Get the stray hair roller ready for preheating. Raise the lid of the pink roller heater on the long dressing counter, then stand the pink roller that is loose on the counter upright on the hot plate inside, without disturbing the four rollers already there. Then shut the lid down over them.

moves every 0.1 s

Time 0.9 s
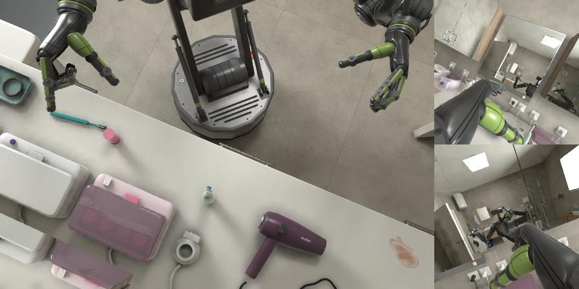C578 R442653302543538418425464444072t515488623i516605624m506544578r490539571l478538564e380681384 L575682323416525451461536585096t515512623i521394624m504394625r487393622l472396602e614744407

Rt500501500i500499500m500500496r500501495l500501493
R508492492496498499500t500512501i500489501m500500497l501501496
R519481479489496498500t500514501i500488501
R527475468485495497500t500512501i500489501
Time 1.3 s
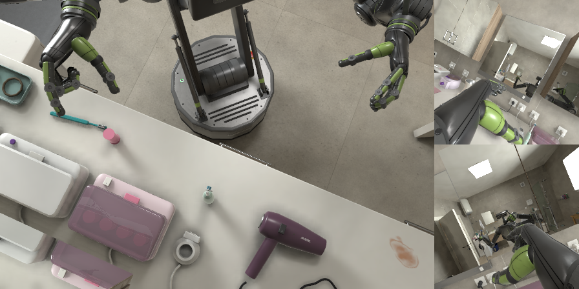C578 R446649298546532417427461444057t515498624i516595625m506544575r490540566l479539559e381682376 L575682323416525451461536585096t515512623i521394624m504394625r487393622l472396602e614744407

R529475462483495495500t500510501i500489501m500500499r500500499l500500499
R525482460484497491500t500504500i500495500l500500501
R519489461485500487500t500511500i500490500m500500499r500500499l500500499
R512500461487503484500t500500499i499500500m500500501r500500501l500500501
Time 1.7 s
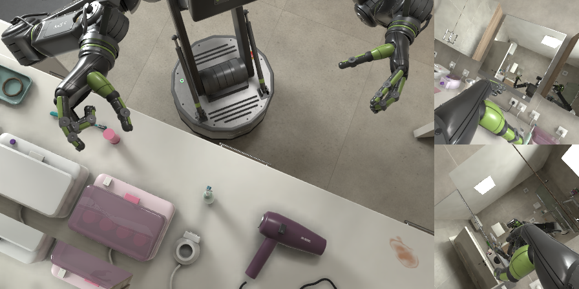C578 R457640279553503415422460451039t515509625i516584626m506544574r490540566l479539559e391694347 L575682322416525451461536585096t515512623i521394624m504394625r487393622l472396602e614744407

R504514461491507482500t500498500i500503500m500500501
R497526465495510481500i500505500
R493534471499511483500e519524483
R491540477502512486500e513521490
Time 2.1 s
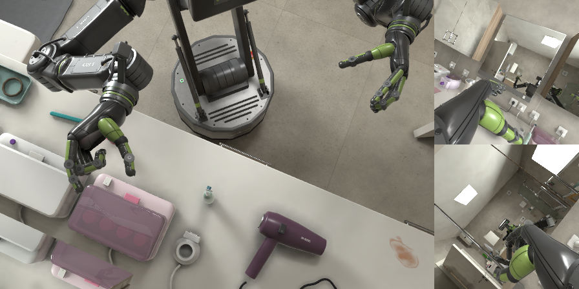C578 R455651263539487409409480464046t515505625i515588626m506544575r490540567l478539560e401706336 L575682322416525451461536585096t515512623i521394624m504394625r487393622l472396602e614744407

R490544481504512487500r500500499
R490547485506512488500
R490548488507513490500
R492548492508512492500
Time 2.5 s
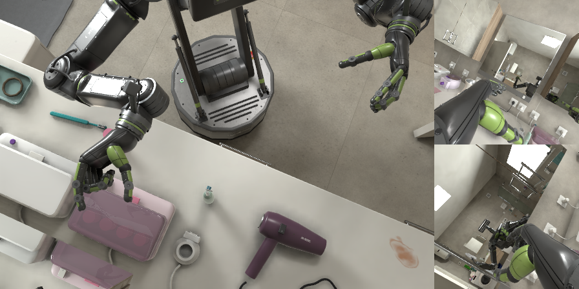C578 R450672256519491402402498481046t515505625i515588626m506544575r490540566l478539560e406715333 L575682322416525451461536585096t515512623i521394624m504394625r487393622l472396602e614744407

R494550496509512493500e521533497
R495550500509512494500e527546501
R495551503510511495500e531548505
R496551505511511496500e533546509
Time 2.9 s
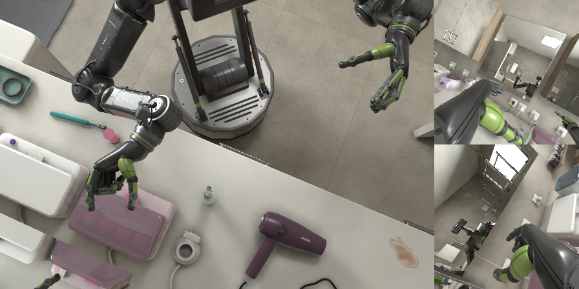C578 R447692256505502400400507495046t515505625i515588626m506544575r490540566l478539560e416732334 L575682322416525451461536585096t515512623i521394624m504394625r487393622l472396602e614744407

R497550507511511497500e535544512
R499549511511511497500e537541515
R501547515512511498500e539538517
R503545520513510499500e540535520
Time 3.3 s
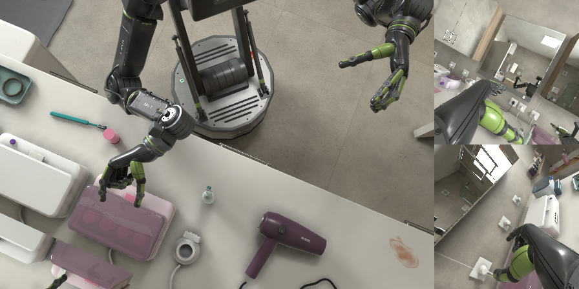C578 R445717261487521403402510515046t515505625i515588626m506544575r490540566l478539560e431750341 L575682322416525451461536585096t515512623i521394624m504394625r487393622l472396602e614744408

R504544524513510500500e541533524
R505543527514510500500e543530528
R506542528514509501500e543525530
R506541528513509501500e534519528
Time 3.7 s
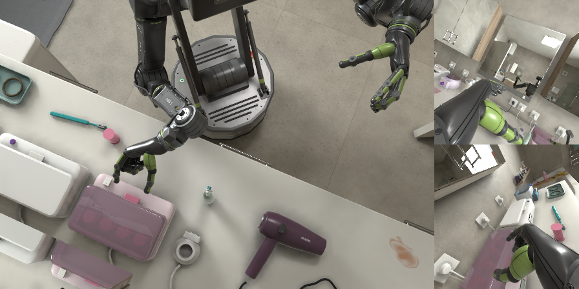C578 R447737272474541412405505530046t515505625i515588626m506544575r490540566l478539560e449763354 L575682322416524451461536585096t515512623i521394624m504394625r487393622l472396602e614744407

R505539525512509501500
R501533515510506500500
R497526500505503500500
R496517494
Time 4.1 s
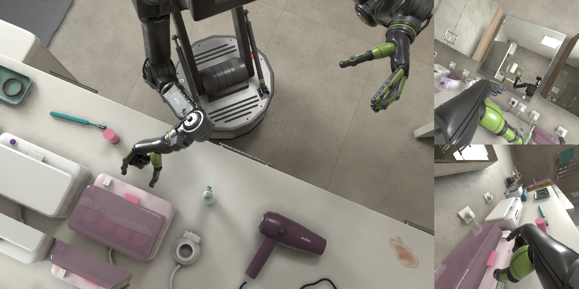C578 R446751277467550420407500538046t515505625i515588626m506544575r490540566l478539560e454767361 L575682323416524451461536585096t515512623i521394624m504394625r487393622l472396602e614744407

hold
R499500500 L499499501
hold
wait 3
R499498501
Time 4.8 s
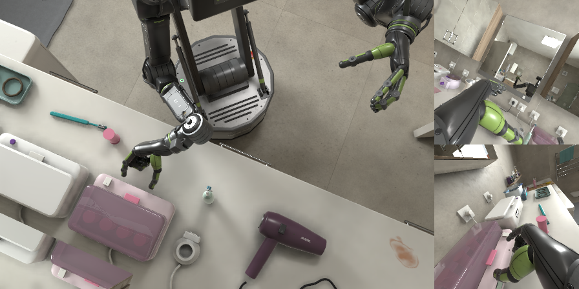C578 R446752276467550420407500538046t515505625i515588626m506544575r490540566l478539560e454767361 L575682322416524451461536585096t515512623i521394624m504394625r487393622l472396602e614744407

hold
hold
R499500499
R495506491498500501500t500504500i500496500
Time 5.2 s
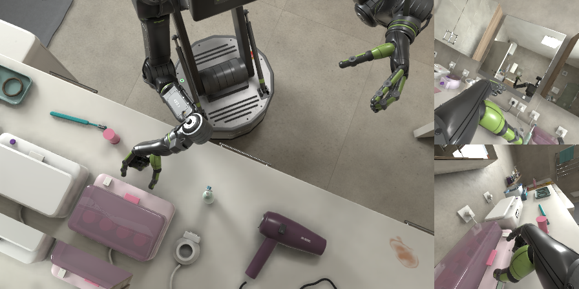C578 R446751276467550420407500538046t515505625i515588626m506544575r490540566l478539560e454767361 L575682322416524451461536585096t515512623i521394624m504394625r487393622l472396602e614744407

R491513483495500502500
R489516479493500503500
R489515480494500503500t500506500i500494500m500500499l501500499
R493509487496500501500t500501500i499500500l501500500
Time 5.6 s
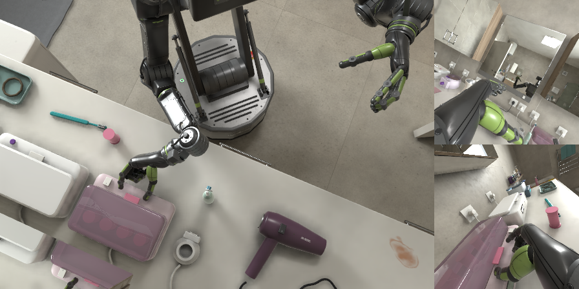C578 R442757267465542416408500538039t516510625i515583626m506544574r490540566l479539560e452767360 L575682322416524451461536585096t515512623i521394624m504394625r487393622l472396602e614744407

Rt499506500i500494500l500500499
Rt498498500i499503500l500500501
Rm500500501l500500501
Rt497496499l501500500
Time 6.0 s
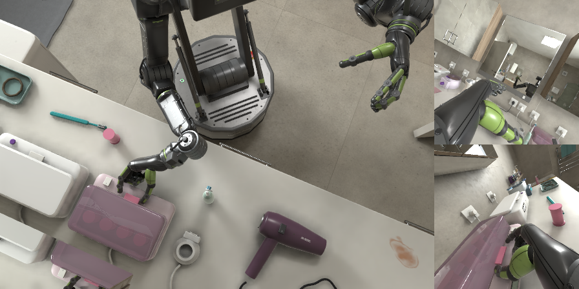C578 R441758266465540415408500538036t517512625i516582626m506544574r490540566l479539560e452766360 L575682323416524451461536585096t515512623i521394624m504394625r487393622l472396602e614744407

R499504500t497496499i499504499
R497505499i498504499
R499499501500500500500t496497500i498504499
R501500502501500500500
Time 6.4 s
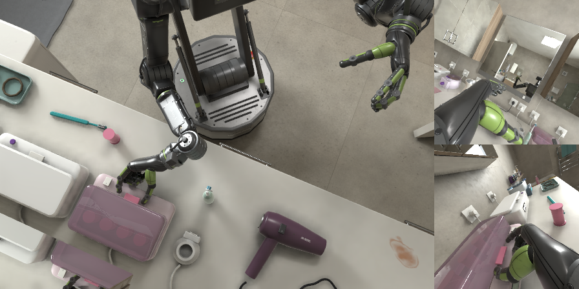C578 R441758266465539415408500538040t517509624i516583625m506544575r490540566l479539560e452766360 L575682323416524451461536585096t515512623i521394624m504394625r487393622l472396602e614744407

Ri498503500
Rt496499500i499501500
hold
Ri499500500
Rt497503500i500495501
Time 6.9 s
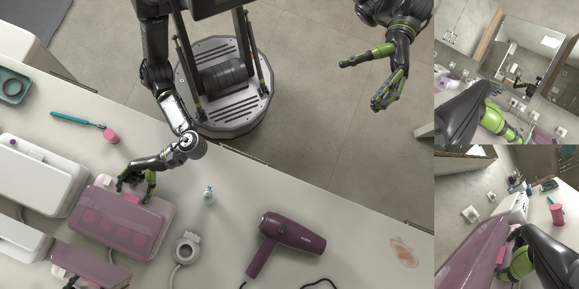C578 R442757266465540415408500538041t516508624i515586625m506544575r490540566l479539560e452766360 L575682322416524451461536585096t515512623i521394624m504394625r487393622l472396602e614744407

R501502501t499504500
R502502501t499509500i500490500
Rt499511500i500490500
Rt499510500i500489500
